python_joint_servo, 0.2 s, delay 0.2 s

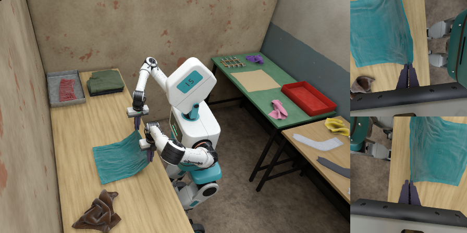R joints 134 56 -120 133 -68 80 -27, 324 -219 929, 2 0 -100, 99 10 2, 3. L joints 131 19 -112 124 120 -66 7, 299 49 920, 1 0 -100, -99 -10 -1, 4. Torso joints 280. Base. Camera 577 1001 2134, -29 -70 -66, -95 29 11
right.servo_j([2.344, 0.979, -2.095, 2.315, -1.191, 1.403, -0.476])
right.gripper.move(0.003)
left.servo_j([2.279, 0.337, -1.948, 2.168, 2.087, -1.151, 0.122])
left.gripper.move(0.004)
torso.move(0.280)
base.move(0.000, 0.000, 0.000)

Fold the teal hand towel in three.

right.servo_j([2.325, 0.942, -2.117, 2.226, -1.189, 1.393, -0.540])
right.gripper.move(0.000)
left.servo_j([2.249, 0.352, -1.966, 2.110, 2.073, -1.174, 0.059])
left.gripper.move(0.000)
